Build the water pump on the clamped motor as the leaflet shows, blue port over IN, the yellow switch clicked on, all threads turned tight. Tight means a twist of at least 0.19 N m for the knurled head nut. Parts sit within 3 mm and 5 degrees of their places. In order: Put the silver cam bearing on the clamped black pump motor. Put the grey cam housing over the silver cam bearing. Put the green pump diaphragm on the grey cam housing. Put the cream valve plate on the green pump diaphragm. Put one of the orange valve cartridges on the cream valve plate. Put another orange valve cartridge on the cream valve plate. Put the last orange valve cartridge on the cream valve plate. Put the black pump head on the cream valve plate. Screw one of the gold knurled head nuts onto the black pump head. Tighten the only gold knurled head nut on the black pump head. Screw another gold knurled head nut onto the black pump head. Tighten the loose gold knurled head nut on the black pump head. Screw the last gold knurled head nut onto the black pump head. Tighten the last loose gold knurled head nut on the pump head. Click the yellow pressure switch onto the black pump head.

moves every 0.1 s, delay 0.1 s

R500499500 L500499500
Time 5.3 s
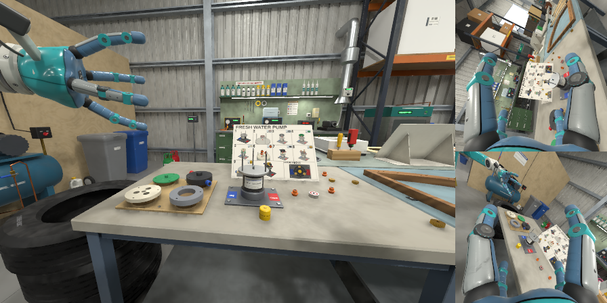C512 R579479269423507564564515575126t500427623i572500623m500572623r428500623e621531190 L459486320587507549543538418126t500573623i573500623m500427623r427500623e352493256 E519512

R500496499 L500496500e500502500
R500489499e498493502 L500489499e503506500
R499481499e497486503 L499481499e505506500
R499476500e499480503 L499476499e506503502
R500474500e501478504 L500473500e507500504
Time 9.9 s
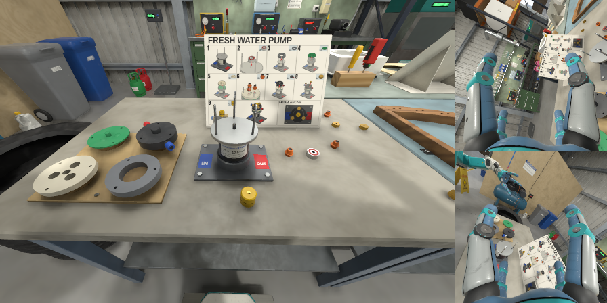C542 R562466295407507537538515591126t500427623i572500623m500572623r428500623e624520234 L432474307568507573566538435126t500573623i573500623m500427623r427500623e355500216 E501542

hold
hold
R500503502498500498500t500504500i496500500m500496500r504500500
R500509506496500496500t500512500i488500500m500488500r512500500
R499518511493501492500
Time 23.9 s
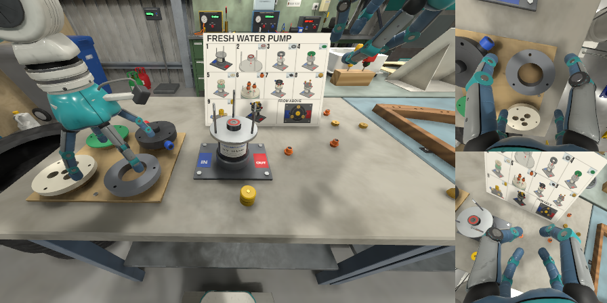C542 R550505320490573567594530481040t500473623i527500623m500527623r473500623e627470269 L443553305500600500581500441126t500572623i572500623m500428623r428500623e381505269 E501542

R506498499 L500508499
hold
R501499500 L500498500
hold
hold
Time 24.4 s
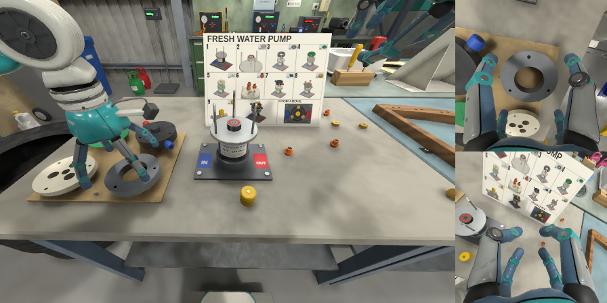C542 R552505320490571570594530484040t500473623i527500623m500527623r473500623e629469267 L443556305500600500581500442126t500572623i572500623m500428623r428500623e381506269 E501542

hold
hold
hold
L500498499
hold
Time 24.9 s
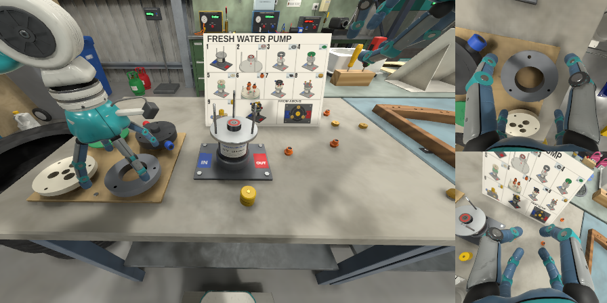C542 R552505320490571570594530484040t500473623i527500623m500527623r473500623e629469267 L443556305500600500581500442126t500572623i572500623m500428623r428500623e381506269 E501542

L500498499
hold
hold
L500504500
L500510501
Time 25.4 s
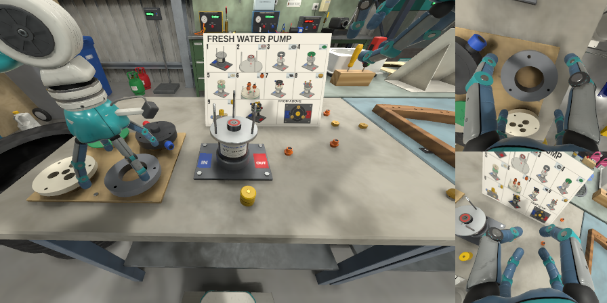C542 R552505320490571570594530484040t500473623i527500623m500527623r473500623e629469267 L443556305500600500581500442126t500572623i572500623m500428623r428500623e381506268 E501542

L500516501
L500520501
L500518500
L500512500
L500506499
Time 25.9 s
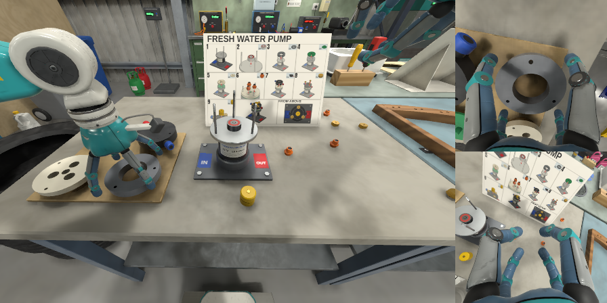C542 R552505320490571570594530484040t500473623i527500623m500527623r473500623e629469267 L443566306500600500581500441126t500572623i572500623m500428623r428500623e383510267 E501542

hold
hold
Lt500496500i496500500m500504500r504500500
Lt500488500i488500500m500512500r512500500
Lt500488500i488500500m500512500r512500500
Lt500497501i495500502m500505502r505500502
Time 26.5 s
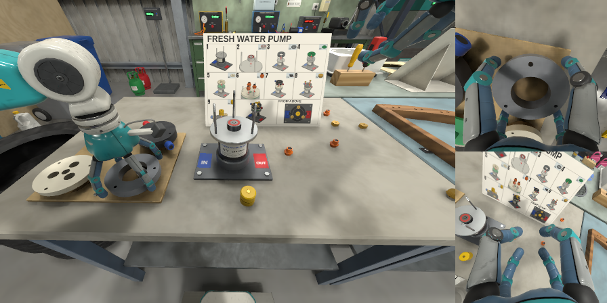C542 R552505320490571570594530484040t500473623i527500623m500527623r473500623e629469267 L443567306500600500581500441111t500562623i563500623m500438623r438500623e383510267 E501542

Lt500489503i480500503m500520503r519500503
Lt500475502i461500500m500539500r538500500
Lt500467499i451500494m500549494r548500494
hold
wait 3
L500493500
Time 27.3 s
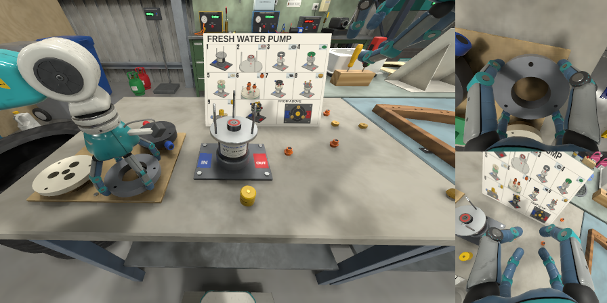C542 R552505320490571570594530484040t500473623i527500623m500527623r473500623e629469267 L443567306500600500581500441108t500560625i561500625m500439625r440500625e383510267 E501542

L500484500
L500471500
L502459499500497500500
L510453501500489500500
L519453504500482500500e511481523
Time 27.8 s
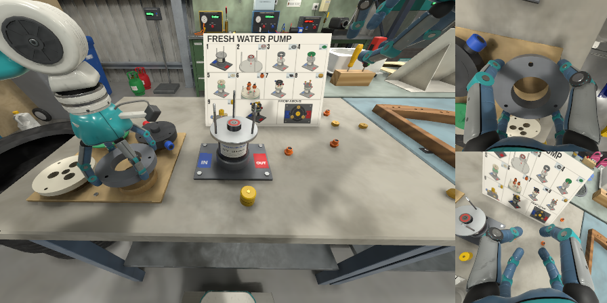C542 R552505320490571570594530484040t500473623i527500623m500527623r473500623e629469267 L444553306500600500584500445108t500560625i561500625m500439625r440500625e383504271 E501542

R500499499 L526455505500477500500e515469531
L529456506500473500500e518461533
L532459507500472500500e523459532
L535461508500472500500e527460529
L539466510500472500500e533463526
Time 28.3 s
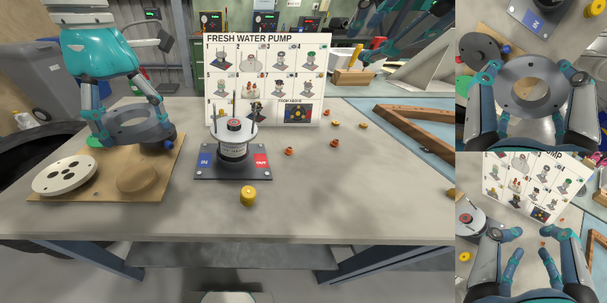C542 R552505320490571570594530484040t500473623i527500623m500527623r473500623e629469267 L460529310500600500599500489108t500560625i561500625m500439625r440500625e394484288 E501542

L542472512500472499500e538470522
L545480514500472499500e543482518
L547487515500472500500
L548494516500472500500
L547500516500473500500
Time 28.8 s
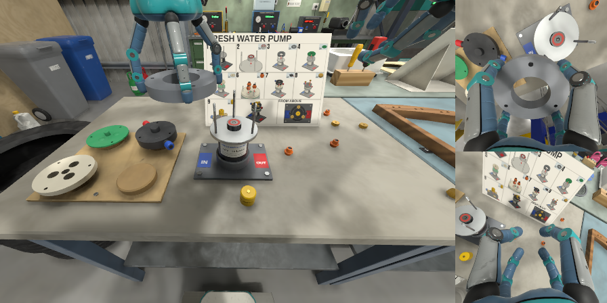C542 R552505320490571570594530484040t500473623i527500623m500527623r473500623e629469267 L484519318500600500591500542108t500560625i561500625m500439625r440500625e419474297 E501542

L540504513500477499500
L531506510501482499500
L518508506501490500500
L507509502501496500500
L501505500
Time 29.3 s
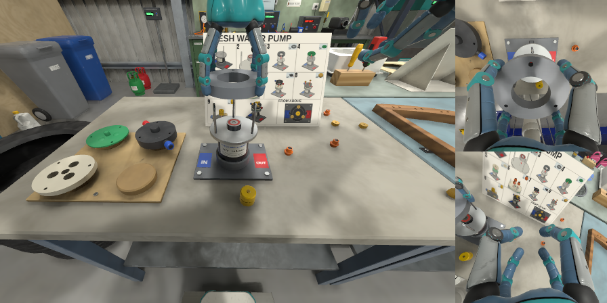C542 R552505320490571570594530484040t500473623i527500623m500527623r473500623e629469267 L501523324499600500572501569108t500560625i561500625m500439625r440500625e434475298 E501542

L500501499
hold
L500498499500500500500
hold
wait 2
L501500501m501548494
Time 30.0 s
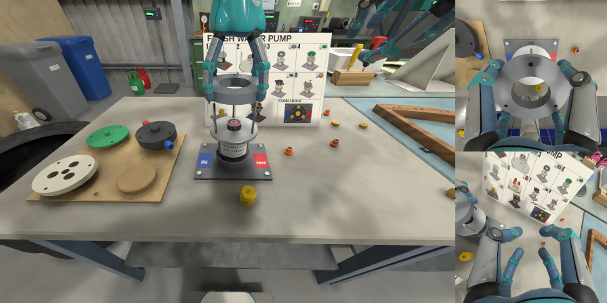C542 R552505320490571570594530484040t500473623i527500623m500527623r473500623e629469267 L501524324500600500572500570108t500560625i561500625m500439625r440500625e434476298 E501542

L501503502m501548494
L501505503500499500500m501548494
L500506503m501548494
L500506501m501548494
L500505500m501548494
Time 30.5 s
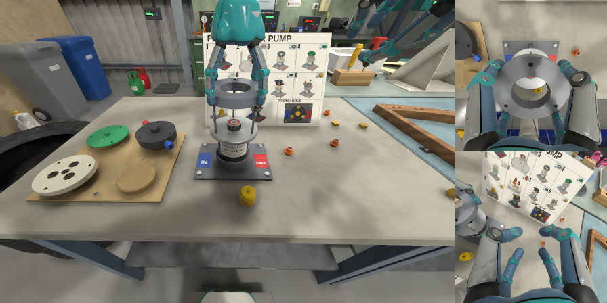C542 R552505320490571570594530484040t500473623i527500623m500527623r473500623e629469267 L501527326500600500571500570108t500560625i561500625m500439625r440500625e435477297 E501542

L500505499m501548494
L500504499m501549494
L500503500m502548494
Lm502548494
L500498499m502549494
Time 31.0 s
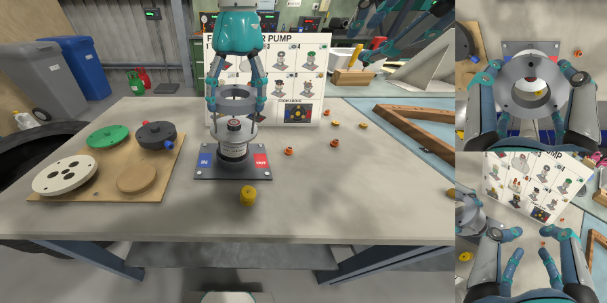C542 R552505320490571570594530484040t500473623i527500623m500527623r473500623e629469267 L502530326500600500571500570108t500560625i561500625m500439625r440500625e435478297 E501542

Lm502548494
L500499499m502548494
L500504499m502548494
L500511500m502548494
L500518500m502548494
L500522500m502549494
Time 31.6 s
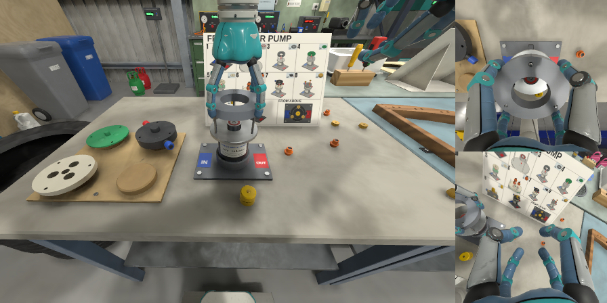C542 R552505320490571570594530484040t500473623i527500623m500527623r473500623e629469267 L501535326500600500571500570108t500560625i561500625m500439625r440500625e435481297 E501542

L501522499m502549494
L501520499m502548494
L500515500m502549494
L500509500m502549494
L500503500m502549494
